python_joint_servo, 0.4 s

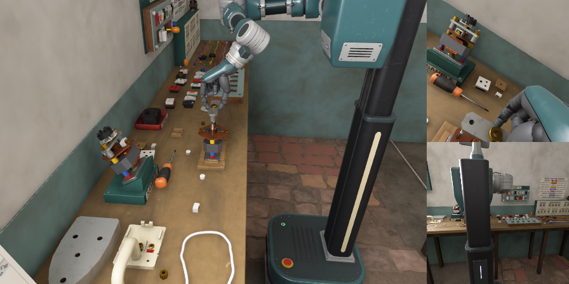R joints 84 9 -96 115 -136 91 -69, 432 174 979, 0 14 -99, 100 -1 -1, 12, tips 15 28 124, 15 65 125, 6 45 63, -10 43 56, -22 42 51. Torso joints 733. Base. Camera 343 1052 1375, 9 -86 -51, -99 -10 0
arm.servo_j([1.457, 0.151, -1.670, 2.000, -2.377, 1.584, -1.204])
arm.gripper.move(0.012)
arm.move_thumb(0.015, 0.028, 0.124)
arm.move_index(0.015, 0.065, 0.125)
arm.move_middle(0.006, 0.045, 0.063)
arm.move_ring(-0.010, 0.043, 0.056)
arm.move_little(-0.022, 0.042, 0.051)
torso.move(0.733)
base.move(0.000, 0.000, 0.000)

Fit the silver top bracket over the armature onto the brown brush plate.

arm.servo_j([1.590, 0.119, -1.814, 1.993, -2.317, 1.460, -1.088])
arm.gripper.move(0.000)
arm.move_thumb(0.016, 0.047, 0.118)
arm.move_index(0.019, 0.047, 0.118)
arm.move_little(-0.021, 0.042, 0.051)
torso.move(0.734)
